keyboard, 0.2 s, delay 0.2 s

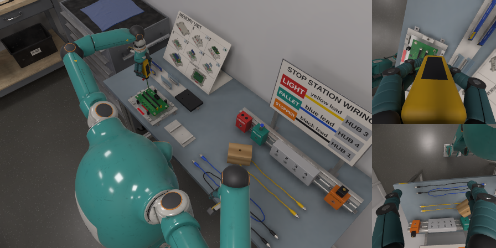R 97 913 331, 1 100 1, -61 0 79, 126, tips 0 -75 146, 12 74 147, -12 74 147. L -256 1036 1117, 0 100 -1, 50 1 87, 35, tips 0 27 145, 12 -26 146, -12 -25 146. Base. Camera 1206, -3 80 60, 100 4 0

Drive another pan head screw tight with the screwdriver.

L> x15
